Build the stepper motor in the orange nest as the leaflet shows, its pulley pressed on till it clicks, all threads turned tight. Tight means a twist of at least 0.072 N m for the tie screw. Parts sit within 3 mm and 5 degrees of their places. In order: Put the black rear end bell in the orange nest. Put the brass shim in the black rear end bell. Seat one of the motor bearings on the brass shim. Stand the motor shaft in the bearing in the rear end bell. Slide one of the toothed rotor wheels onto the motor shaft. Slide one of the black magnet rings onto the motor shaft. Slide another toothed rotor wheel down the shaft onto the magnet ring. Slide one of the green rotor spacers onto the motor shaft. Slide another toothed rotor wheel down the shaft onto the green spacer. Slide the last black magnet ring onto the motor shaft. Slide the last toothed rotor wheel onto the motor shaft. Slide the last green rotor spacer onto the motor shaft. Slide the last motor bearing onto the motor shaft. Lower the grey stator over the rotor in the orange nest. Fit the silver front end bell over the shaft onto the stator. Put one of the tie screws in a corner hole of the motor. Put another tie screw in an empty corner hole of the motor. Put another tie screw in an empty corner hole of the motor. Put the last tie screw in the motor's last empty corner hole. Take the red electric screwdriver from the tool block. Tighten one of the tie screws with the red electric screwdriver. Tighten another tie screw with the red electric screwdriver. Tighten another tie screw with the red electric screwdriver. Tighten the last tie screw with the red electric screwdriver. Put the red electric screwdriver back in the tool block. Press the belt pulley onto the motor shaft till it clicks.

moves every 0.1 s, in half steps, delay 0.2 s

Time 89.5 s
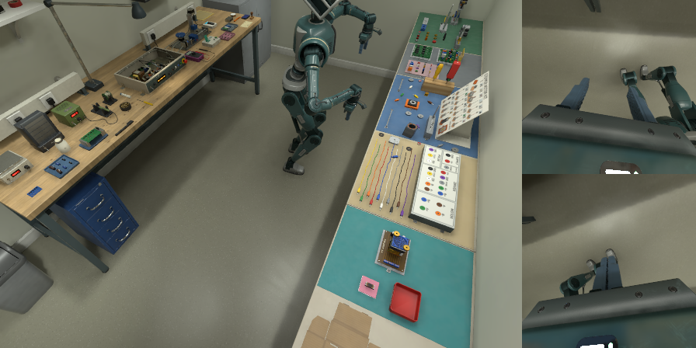C551 R640805614501600500449500414001e571756579 L680761744500600500439500421069e652714814

R523368534500464500500e584424474
R518380534502468499500e576422479
R513412525503478501500e556436488
R509444516501486502500e536456494
R505474507500492500500e516480498
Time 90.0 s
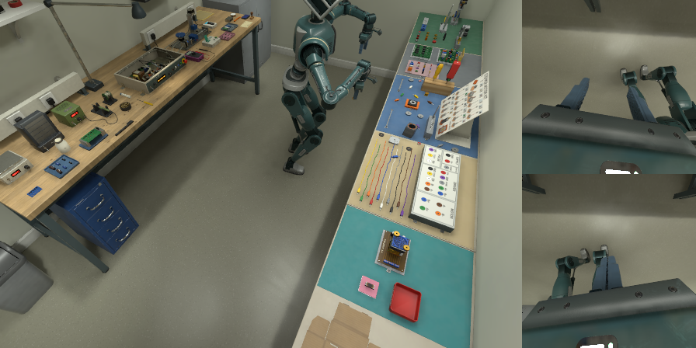C551 R646771623501600500480500402001e592742574 L680762744500600500439500421069e652714814

Re506492500
hold
R502500499
hold
hold
R500500500 B502500500
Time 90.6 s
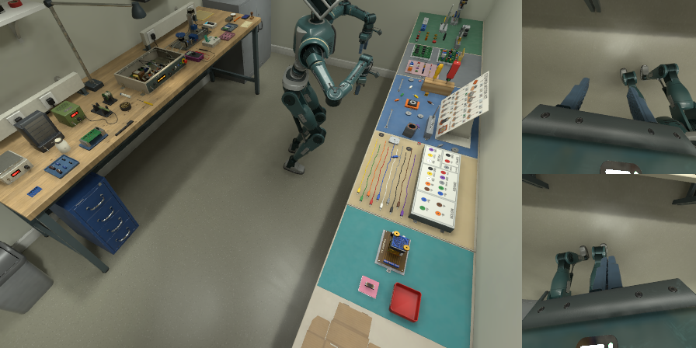C551 R646766624500600500485500401001e597736573 L680761744500600500439500421069e652714814

B509499501
L500500500 B520498501
B532497502
L504502498501500502500 B542496502
B550496503
B557495504
